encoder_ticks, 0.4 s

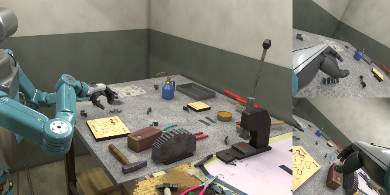R joints 72 34 -68 129 21 -77 64, 504 -33 202, 42 20 -88, 82 34 47, 24, tips 15 27 125, 24 67 125, 7 66 125. L joints 22 30 -25 108 -33 -69 145, 600 337 101, 94 -11 -31, -12 -99 0, 22, tips 15 -21 124, 15 -73 126, 6 -43 74. Torso joints 305. Base. Camera 366 -1319 717, 23 91 -35, 97 -24 2
2872,2435,1276,3517,2282,1171,2773,24,15,27,125,24,67,125,7,66,125,2294,2392,1769,3276,1678,1260,3697,22,15,-21,124,15,-73,126,6,-43,74,305,0,0,2048

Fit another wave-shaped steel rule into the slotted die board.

2872,2436,1276,3517,2281,1172,2773,23,15,27,125,24,66,125,7,65,125,2317,2460,1757,3294,1794,1270,3570,21,15,-22,124,15,-72,125,6,-43,74,305,0,0,2048
